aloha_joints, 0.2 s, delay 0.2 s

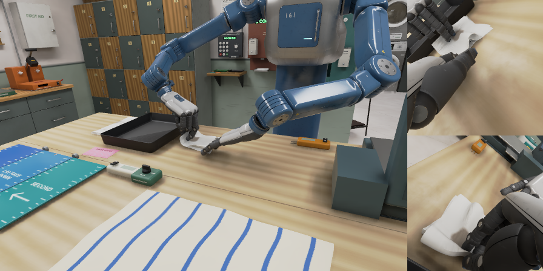R joints 36 60 -51 93 101 -68 -75, 618 -367 31, -1 0 -100, -1 100 0, 2, tips 21 52 178, 34 74 179, 9 77 180, -14 58 90, -30 56 82. L joints 51 8 -59 60 82 -74 -74, 726 -91 -16, 0 -2 -100, 33 94 -2, 42, tips 79 -147 105, 38 -204 137, 6 -218 145, -25 -206 138, -56 -174 120. Torso joints 519. Camera 1476 151 417, -83 -42 -37, -44 90 -4
[0.885, 0.144, -1.032, 1.040, 1.423, -1.299, -1.294, 0.31, 0.079, -0.147, 0.105, 0.038, -0.204, 0.137, 0.006, -0.218, 0.145, -0.025, -0.206, 0.138, -0.056, -0.174, 0.120, 0.628, 1.047, -0.888, 1.618, 1.768, -1.185, -1.302, 0.01, 0.021, 0.052, 0.178, 0.034, 0.074, 0.179, 0.009, 0.077, 0.180, -0.014, 0.058, 0.090, -0.030, 0.056, 0.082, 0.519]

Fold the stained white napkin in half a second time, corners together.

[0.887, 0.142, -1.039, 1.040, 1.413, -1.299, -1.284, 0.29, 0.079, -0.147, 0.106, 0.038, -0.204, 0.137, 0.006, -0.214, 0.149, -0.025, -0.205, 0.138, -0.056, -0.174, 0.120, 0.624, 1.055, -0.885, 1.622, 1.772, -1.185, -1.305, 0.00, 0.021, 0.060, 0.176, 0.033, 0.070, 0.178, 0.009, 0.072, 0.178, -0.014, 0.058, 0.090, -0.030, 0.056, 0.081, 0.519]
